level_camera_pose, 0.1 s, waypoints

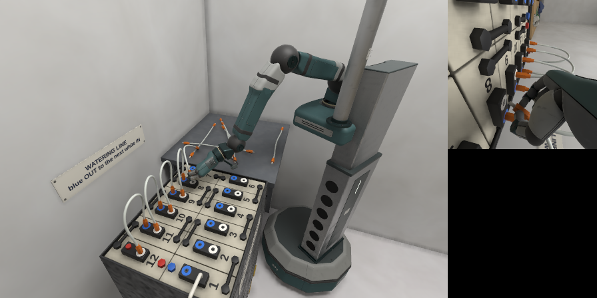R -148 568 680, -76 60 24, -39 -14 -91, 3, tips 17 32 108, 19 55 109, 6 45 62. Base. Camera 1479, 0 54 84, 100 1 0
R463642420424560524461486409003t500500500i500500500m500500500 B500500500

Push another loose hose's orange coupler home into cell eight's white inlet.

R463642420422558524462487408000t500509494i504483487m500500499
